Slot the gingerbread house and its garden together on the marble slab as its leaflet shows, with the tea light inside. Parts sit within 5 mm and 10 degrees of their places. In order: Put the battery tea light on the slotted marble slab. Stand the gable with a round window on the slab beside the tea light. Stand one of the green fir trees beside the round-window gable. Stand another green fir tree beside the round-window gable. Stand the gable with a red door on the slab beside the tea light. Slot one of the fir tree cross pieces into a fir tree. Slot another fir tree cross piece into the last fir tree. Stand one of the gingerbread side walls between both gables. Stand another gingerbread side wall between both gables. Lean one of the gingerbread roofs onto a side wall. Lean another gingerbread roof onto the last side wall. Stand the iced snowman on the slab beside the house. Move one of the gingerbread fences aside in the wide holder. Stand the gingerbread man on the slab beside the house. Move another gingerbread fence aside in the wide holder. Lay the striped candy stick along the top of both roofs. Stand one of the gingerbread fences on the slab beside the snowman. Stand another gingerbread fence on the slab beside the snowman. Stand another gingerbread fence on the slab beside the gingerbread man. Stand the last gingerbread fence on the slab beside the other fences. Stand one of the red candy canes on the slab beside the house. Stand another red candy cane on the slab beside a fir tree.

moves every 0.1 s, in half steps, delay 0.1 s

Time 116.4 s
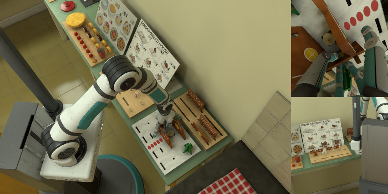C560 R509827394501600501445500584008t500488647i590471645m507510647r492509647l411471645e470673370

Rt500497499m501502499r498502499
hold
Rt500498500i505498497m501501500r499502500l494498497
Rt500499501i513496492m501501501l487496492
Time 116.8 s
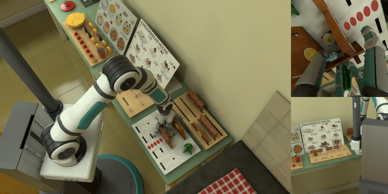C560 R509827394501600501445500584013t500485646i590471645m508511646r491511646l411471645e470673370

Ri516495490l485495491
Ri515495490l485495490
Ri511496492l488496491
Ri507497494
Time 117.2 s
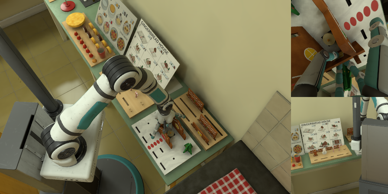C560 R509827394501600501445500584014t500485647i607465634m509512647r491512646l393465634e470673370

Rl496499496
R498494500t500499500i502499498m501501500r500502500
R498486500
R498472498i501500499
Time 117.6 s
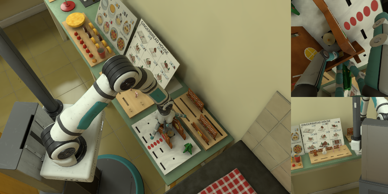C560 R509827394501600501445500584015t500484647i612463630m509512646r491513646l390464632e470673370

R498454498500502500500l498499498
R504438497500506500500
R515426494502514502500
R528424487504528502500l496499496
